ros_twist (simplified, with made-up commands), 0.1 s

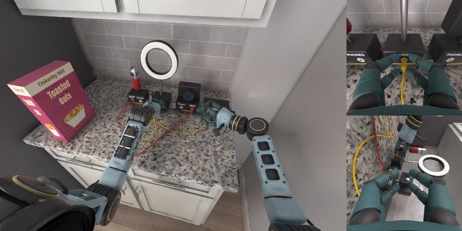R 612 130 134, 28 94 -19, -4 21 98, 20, tips 19 -18 131, 19 18 131, -19 19 131, -19 -18 131. L 647 376 58, 88 19 -43, 20 -98 -1, 18, tips 18 17 131, 19 -17 131, -19 -17 131, -19 17 131. Base. Camera 129 37 554, 66 31 -68, 43 -90 0

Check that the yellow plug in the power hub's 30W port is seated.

right_twist: {linear: {x: 0.000, y: 0.000, z: 0.000}, angular: {x: 0.00, y: 0.00, z: 0.00}}
right_gripper: {position: 0.020}
right_thumb: {thumb_x: 0.000, thumb_y: 0.000, thumb_z: 0.000}
right_index: {index_x: 0.000, index_y: 0.000, index_z: 0.000}
right_middle: {middle_x: 0.000, middle_y: 0.000, middle_z: 0.000}
right_ring: {ring_x: 0.000, ring_y: 0.000, ring_z: 0.000}
left_twist: {linear: {x: -0.092, y: -0.018, z: 0.069}, angular: {x: 0.00, y: 0.00, z: 0.00}}
left_gripper: {position: 0.018}
left_thumb: {thumb_x: 0.000, thumb_y: 0.000, thumb_z: 0.000}
left_index: {index_x: 0.000, index_y: 0.000, index_z: 0.000}
left_middle: {middle_x: 0.000, middle_y: 0.000, middle_z: 0.000}
left_ring: {ring_x: 0.000, ring_y: 0.000, ring_z: 0.000}
cmd_vel: {linear: {x: 0.000, y: 0.000}, angular: {z: 0.00}}
